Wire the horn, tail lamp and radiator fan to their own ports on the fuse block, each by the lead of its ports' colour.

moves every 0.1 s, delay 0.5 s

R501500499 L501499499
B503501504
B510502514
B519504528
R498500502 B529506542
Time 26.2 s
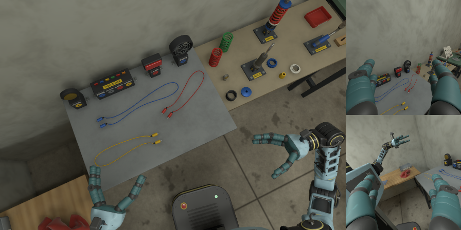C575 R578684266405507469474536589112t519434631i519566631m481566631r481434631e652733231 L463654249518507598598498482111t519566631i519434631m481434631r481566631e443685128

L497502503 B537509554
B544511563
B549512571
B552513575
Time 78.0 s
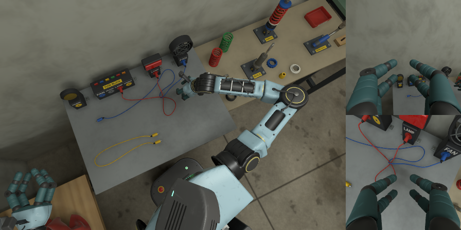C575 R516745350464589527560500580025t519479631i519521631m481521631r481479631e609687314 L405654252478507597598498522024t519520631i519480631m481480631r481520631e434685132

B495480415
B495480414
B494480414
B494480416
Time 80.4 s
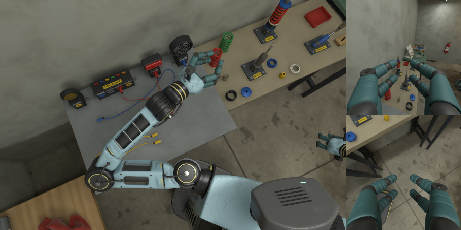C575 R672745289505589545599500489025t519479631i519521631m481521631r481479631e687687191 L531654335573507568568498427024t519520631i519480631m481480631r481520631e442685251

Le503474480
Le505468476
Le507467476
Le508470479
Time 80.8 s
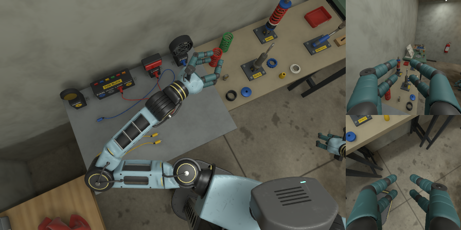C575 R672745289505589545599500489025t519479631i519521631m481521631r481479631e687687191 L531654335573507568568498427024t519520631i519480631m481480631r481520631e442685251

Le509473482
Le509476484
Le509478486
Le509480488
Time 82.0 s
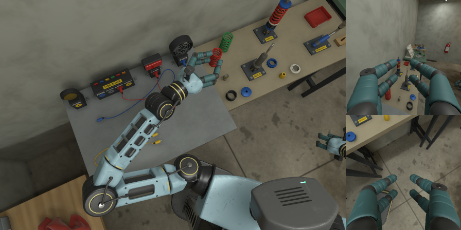C575 R672745289505589545599500489025t519479631i519521631m481521631r481479631e687687191 L531654335573507568568498427024t519520631i519480631m481480631r481520631e448665236

L450534532497478502500
L449533532497477502500
L448532531497476502500
L447531530498475502500e511467513
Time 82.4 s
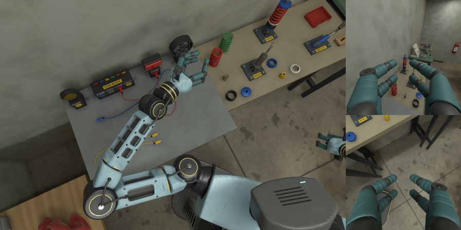C575 R672745289505589545599500489025t519479631i519521631m481521631r481479631e687687191 L520662341565508575576498435024t519520631i519480631m481480631r481520631e448667233

L447531527498474502500e512467519
L446530525497473502500e512468523
L445530523497473501500e512470527
L445530520497473501500e512473531
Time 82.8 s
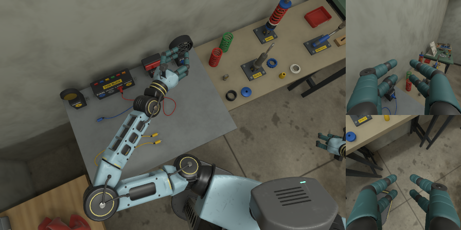C575 R672745289505589545599500489025t519479631i519521631m481521631r481479631e687687191 L504673352546511588589497454024t519520631i519480631m481480631r481520631e450663232

L444529517497472501500e511477533
L444529514497471501500
L444529510496471500500
L445529506497471500500
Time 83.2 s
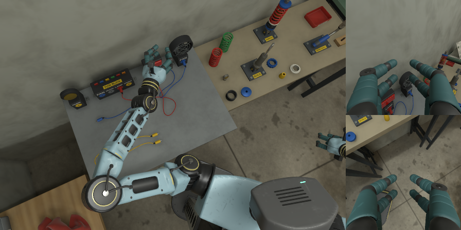C575 R672745289505589545599500489025t519479631i519521631m481521631r481479631e687687191 L487683361520514597598498480024t519520631i519480631m481480631r481520631e453653237

L446530502497470499500
L447529498497470499500
L448530494496469499500
L449530491496469499500e497511531
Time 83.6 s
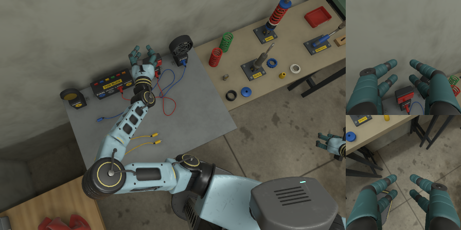C575 R672745289505589545599500489025t519479631i519521631m481521631r481479631e687687191 L469692367491518598600498509024t519520631i519480631m481480631r481520631e456646247

L452530487497468499500e497513531
L454531483497468498500e496516530
L457531479497468498500
L460532476497468497500
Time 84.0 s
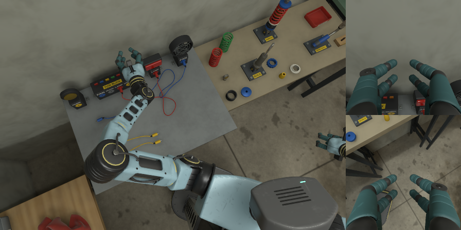C575 R672745289505589545599500489025t519479631i519521631m481521631r481479631e687687191 L451702368461521590592498540024t519520631i519480631m481480631r481520631e457644258

L464532473498468497500
L467533470498467497500
L471533468498467497500
L474534466498467497500
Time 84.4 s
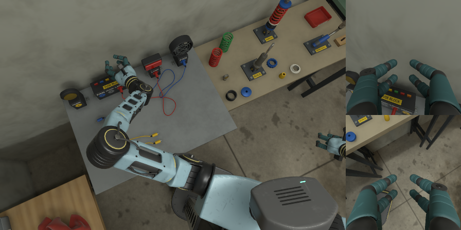C575 R672745289505589545599500489025t519479631i519521631m481521631r481479631e687687191 L435712364434525571573499568024t519520631i519480631m481480631r481520631e456648267

L478536465499467497500
L482537463499467497500
L485538463500467497500
L488540462500468496500
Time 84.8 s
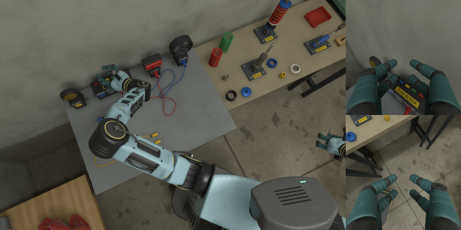C575 R672745289505589545599500489025t519479631i519521631m481521631r481479631e687687191 L422722355415529543545499589024t519520631i519480631m481480631r481520631e454655274

L491542463500468496500
L493545464500469496500
L494546466500471497500
L496547470500475498500
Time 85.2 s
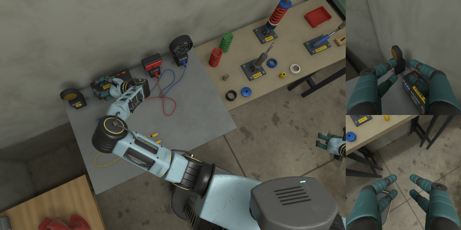C575 R672745289505589545599500489025t519479631i519521631m481521631r481479631e687687191 L415734343406533510511500599024t519520631i519480631m481480631r481520631e451667279

L497542476501481498500
L498535483501487499500
L497525489501492499500
L497518493
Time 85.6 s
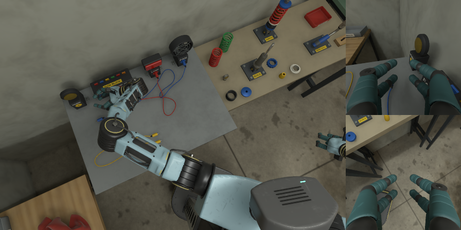C575 R672745289505589545599500489025t519479631i519521631m481521631r481479631e687687191 L412748331410537478476500597024t519520631i519480631m481480631r481520631e449681282

L497513496
L497509498500500500500
L498506499
L499503499
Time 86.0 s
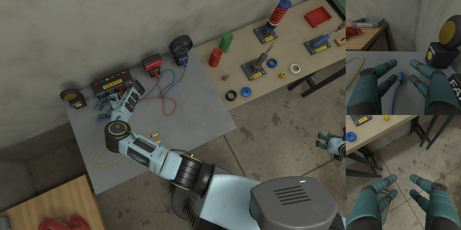C575 R671745289505589545599500489025t519479631i519521631m481521631r481479631e687687191 L410761324417539459456500590024t519520631i519480631m481480631r481520631e450696282

hold
hold
hold
hold
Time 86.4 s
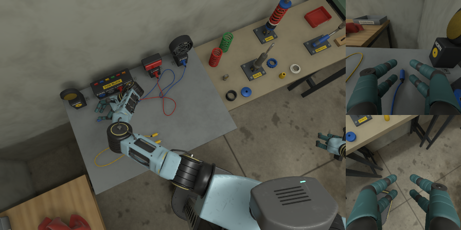C575 R672745289505589545599500489025t519479631i519521631m481521631r481479631e687687191 L409766322418539457454500589024t519520631i519480631m481480631r481520631e451701282

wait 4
L499501498
L498503497
L497508495
L496512494
L497514494
L498514496
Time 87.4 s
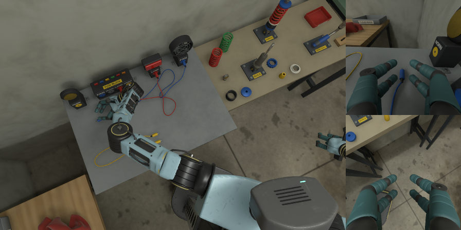C575 R672745289505589545599500489025t519479631i519521631m481521631r481479631e687687191 L409767322418539458454500589024t519520631i519480631m481480631r481520631e451702282

L499511497
L500508499
L500505499
L500503499
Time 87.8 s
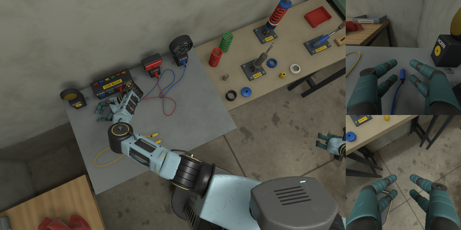C575 R672745289505589545599500489025t519479631i519521631m481521631r481479631e687687191 L408769321418539457454500589024t519520631i519480631m481480631r481520631e452703282

L500501499
hold
hold
hold
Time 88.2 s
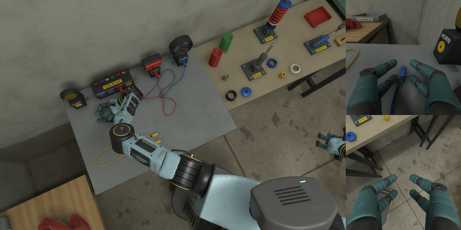C575 R672745289505589545599500489025t519479631i519521631m481521631r481479631e687687191 L408773321418539457454500589024t519520631i519480631m481480631r481520631e453706282

hold
hold
L501499499
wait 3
Lm500508500r500492500
Lm500510500r500490500
Lm500510499r500490499
Lm500509499r500491499
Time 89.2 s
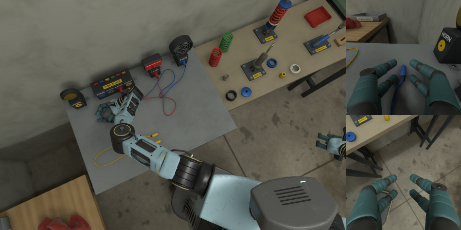C575 R672745289505589545599500489025t519479631i519521631m481521631r481479631e687687191 L408774321418539458454500589024t519520631i519480631m481480631r481520631e453707282

Lm500506499r500494499
Lm500506499r500494499
Lm500509497r500491497
Lm500512496r500487496
Lm500514494r500485494
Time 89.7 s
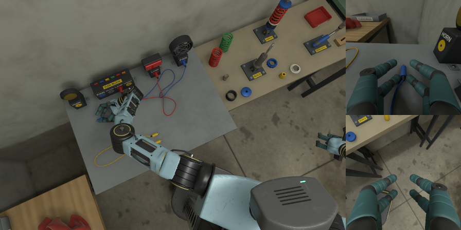C575 R672745289505589545599500489025t519479631i519521631m481521631r481479631e687687191 L408774321418539457454500589024t519520631i519480631m481488631r481512631e453707282

Lm500516493r500484492
Lm500516492r500484492
hold
hold
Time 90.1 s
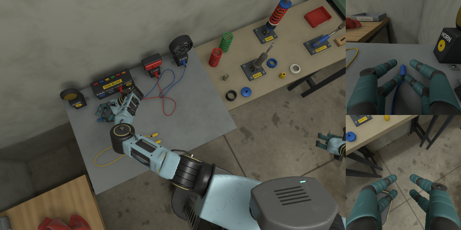C575 R672745289505589545599500489025t519479631i519521631m481521631r481479631e687687191 L408774321418539458454500589024t519520631i519480631m481490631r481510632e453707282

L500496499
L500491499500501500500
L500483499500508500500
L501478499500516501500
L502476498500524501500
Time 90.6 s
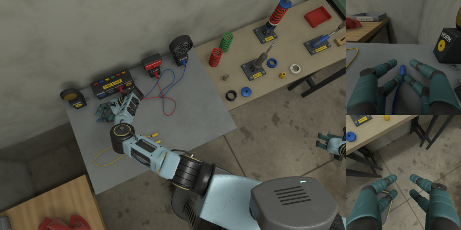C575 R672745289505589545599500489025t519479631i519521631m481521631r481479631e687687191 L408774321418539458454500589024t519520631i519480631m481492631r481509632e453707282

L504478498500530501500
L505480497499533501500e500436501
L505483498499534501500
L506485498499534500500
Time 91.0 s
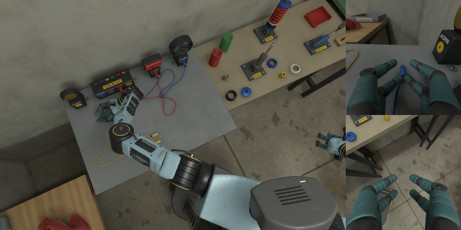C575 R671745289505589545599500489025t519479631i519521631m481521631r481479631e687687191 L408772321417539459456500590024t519520631i519480631m481492631r481509632e452704282

L506487499500535500500
L509490500500535500500
L510493501500535501500
L512496502500535501500
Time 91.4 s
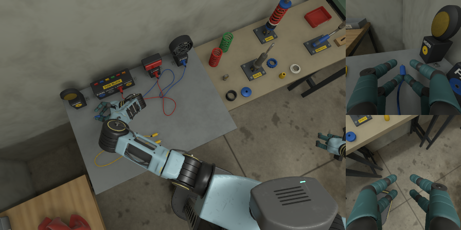C575 R672745289505589545599500489025t519479631i519521631m481521631r481479631e687687191 L408764322408537487485499599024t519520631i519480631m481492631r481509632e449684282

L511498504500536501500
L511501505500536500500
L509504507500536500500
L505507509501536500500
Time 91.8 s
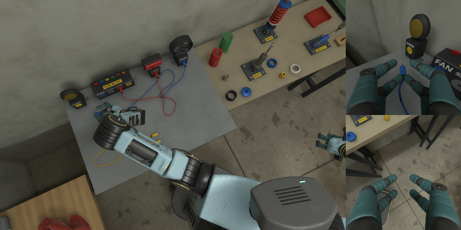C575 R672745289505589545599500489025t519479631i519521631m481521631r481479631e687687191 L410760323410536523524500597024t519520631i519480631m481492631r481509632e452669282

L501510511501535500500
L496512513501533500500
L494512514500528500500
L492509514500520501500
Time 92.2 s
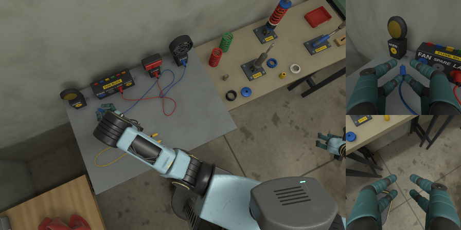C575 R672745289505589545599500489025t519479631i519521631m481521631r481479631e687687191 L414759325425535556560500580024t519520631i519480631m481492631r481509632e454664283

L493505513
L495502511
L496499509
L497499506
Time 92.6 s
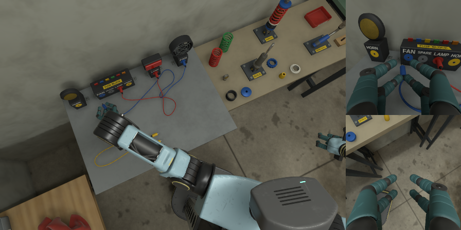C575 R672745289505589545599500489025t519479631i519521631m481521631r481479631e687687191 L416762329451535580586500552024t519520631i519480631m481492631r481509632e453667284

L498499504
hold
hold
hold
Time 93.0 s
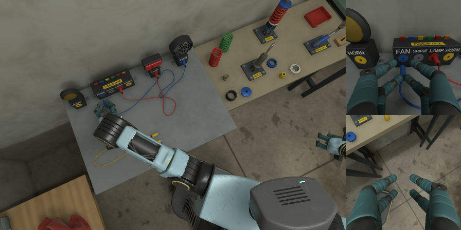C575 R671745289505589545599500489025t519479631i519521631m481521631r481479631e687687191 L414765334466535587593500536024t519520631i519480631m481492631r481509632e452672283

hold
L499499502
L498499505
L498499507500501500500
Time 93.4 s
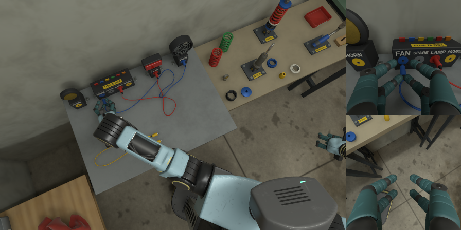C575 R672745289505589545599500489025t519479631i519521631m481521631r481479631e687687191 L413765336466534587593500536024t519520631i519480631m481492631r481509632e452672283

L498499507
L499499506
L498498505
L498498504
L498499504
